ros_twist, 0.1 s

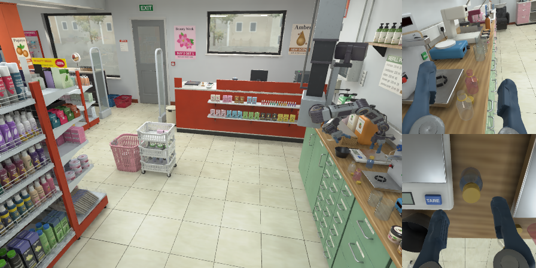R 465 -33 149, 0 0 -100, 47 -88 0, 50. L 246 -76 206, 41 -91 1, -83 -38 -42, 72. Base. Camera -77 -1905 934, -37 84 -41, 91 40 0

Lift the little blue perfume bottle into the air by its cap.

right_twist: {linear: {x: 0.000, y: 0.000, z: 0.000}, angular: {x: 0.00, y: 0.00, z: 0.00}}
right_gripper: {position: 0.050}
left_twist: {linear: {x: 0.126, y: 0.132, z: -0.087}, angular: {x: -0.16, y: 0.78, z: 0.88}}
left_gripper: {position: 0.072}
cmd_vel: {linear: {x: 0.000, y: 0.000}, angular: {z: 0.00}}
